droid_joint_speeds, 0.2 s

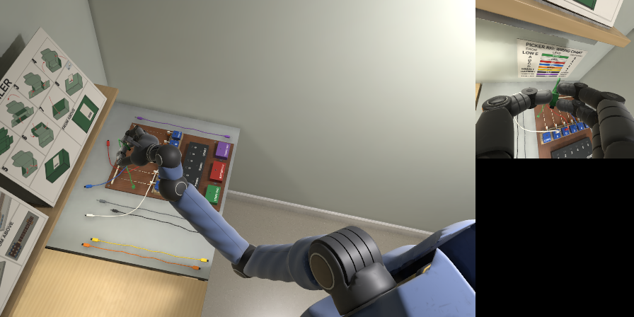R joints 5 19 55 123 34 -86 45, 416 -936 438, 36 -74 -57, -75 -59 29, 6, tips 0 -15 158, 15 12 160, -15 13 160. Torso joints 934. Base. Camera 505 -137 1557, -32 -45 -83, -90 42 12

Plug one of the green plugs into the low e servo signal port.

[-0.58, 0.27, -0.44, 0.02, 0.21, 0.24, 0.90, 1.00, 0.000, 0.000, 0.000, 0.000, 0.000, 0.000, 0.000, 0.000, 0.000, -0.003, 0.000, 0.000, 0.00]
